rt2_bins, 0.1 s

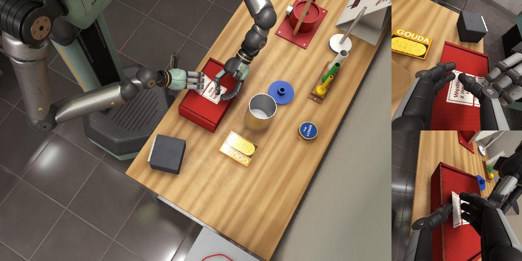R 420 58 876, 50 64 -59, 77 -1 64, 14, tips 0 -17 145, 23 14 146, 0 15 147, -23 15 147. L 526 55 888, -10 -73 -68, -96 -11 26, 4, tips 0 12 145, 23 -10 146, 0 -10 147, -23 -30 151. Base. Camera 744 -494 2142, -17 28 -95, 85 53 1

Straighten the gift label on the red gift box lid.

0 129 128 128 128 128 128 227 128 128 128 128 128 128 128 128 128 128 128 128 128 128 128 128 128 128 245 128 128 128 128 128 128 128 128 128 128 131 128 128 128 128
